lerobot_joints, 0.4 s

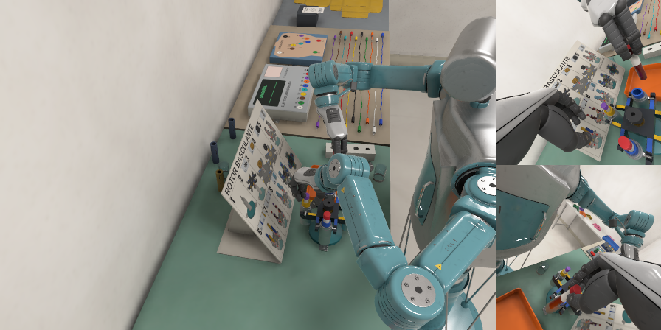R joints 84 20 -57 101 104 -86 -28, 393 11 232, -7 4 -100, -33 94 6, 11, tips 16 33 124, 24 59 125, 6 60 125. L joints 95 64 -73 132 73 -69 38, 451 183 212, 4 -2 -100, -84 53 -5, 23, tips 15 -28 124, 24 -66 125, 7 -66 125. Torso joints 269. Base. Camera 376 916 1020, 22 -70 -68, -97 -25 -6
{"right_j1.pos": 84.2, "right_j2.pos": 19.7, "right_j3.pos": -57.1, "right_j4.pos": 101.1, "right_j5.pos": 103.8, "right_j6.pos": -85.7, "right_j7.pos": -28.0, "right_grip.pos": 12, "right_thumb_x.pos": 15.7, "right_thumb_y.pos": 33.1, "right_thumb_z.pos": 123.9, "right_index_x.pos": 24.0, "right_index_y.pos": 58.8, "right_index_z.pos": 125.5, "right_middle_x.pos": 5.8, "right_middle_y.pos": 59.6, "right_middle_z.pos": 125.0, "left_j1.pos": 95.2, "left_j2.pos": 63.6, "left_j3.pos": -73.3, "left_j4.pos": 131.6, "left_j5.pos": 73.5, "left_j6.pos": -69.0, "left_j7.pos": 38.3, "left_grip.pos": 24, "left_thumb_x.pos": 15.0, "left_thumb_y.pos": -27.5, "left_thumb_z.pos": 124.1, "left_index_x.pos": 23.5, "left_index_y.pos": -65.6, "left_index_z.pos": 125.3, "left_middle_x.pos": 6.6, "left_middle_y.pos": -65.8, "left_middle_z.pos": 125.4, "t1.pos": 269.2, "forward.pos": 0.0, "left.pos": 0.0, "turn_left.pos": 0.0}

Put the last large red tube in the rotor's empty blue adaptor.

{"right_j1.pos": 86.6, "right_j2.pos": 13.1, "right_j3.pos": -58.7, "right_j4.pos": 95.5, "right_j5.pos": 101.3, "right_j6.pos": -84.3, "right_j7.pos": -25.3, "right_grip.pos": 0, "right_thumb_x.pos": 16.7, "right_thumb_y.pos": 44.8, "right_thumb_z.pos": 120.1, "right_index_x.pos": 22.8, "right_index_y.pos": 53.4, "right_index_z.pos": 123.6, "right_middle_x.pos": 6.3, "right_middle_y.pos": 54.3, "right_middle_z.pos": 123.1, "left_j1.pos": 95.2, "left_j2.pos": 63.6, "left_j3.pos": -73.3, "left_j4.pos": 131.6, "left_j5.pos": 73.5, "left_j6.pos": -69.0, "left_j7.pos": 38.3, "left_grip.pos": 24, "left_thumb_x.pos": 15.3, "left_thumb_y.pos": -26.9, "left_thumb_z.pos": 124.0, "left_index_x.pos": 23.5, "left_index_y.pos": -65.7, "left_index_z.pos": 125.3, "left_middle_x.pos": 6.6, "left_middle_y.pos": -65.9, "left_middle_z.pos": 125.4, "t1.pos": 269.2, "forward.pos": 0.0, "left.pos": 0.0, "turn_left.pos": 0.0}
